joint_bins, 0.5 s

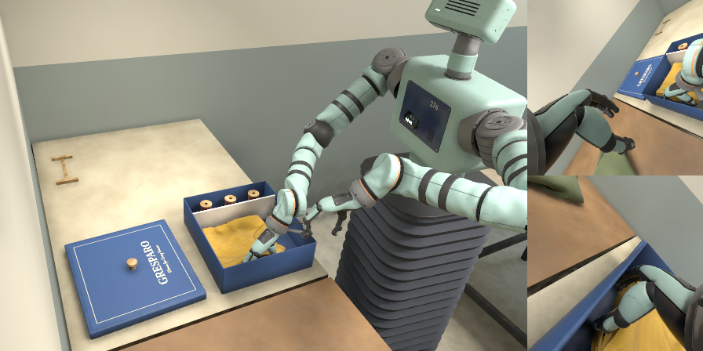R joints 53 6 -63 58 36 -60 71, 526 66 24, -1 6 -100, 96 28 1, 62, tips 13 2 105, 18 77 106, 3 77 105. L joints 68 80 -71 131 62 -67 90, 452 217 272, 14 -3 -99, -97 20 -14, 49, tips 12 -9 105, 18 -70 105, 3 -70 105. Torso joints 340. Base. Camera 876 903 923, -31 -78 -55, -95 31 8

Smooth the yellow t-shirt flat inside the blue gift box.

127 127 127 123 126 133 126 146 129 137 128 128 122 129 128 124 128 128 128 128 128 128 128 128 156 128 128 128 128 128 128 128 128 128 128 128 128 128
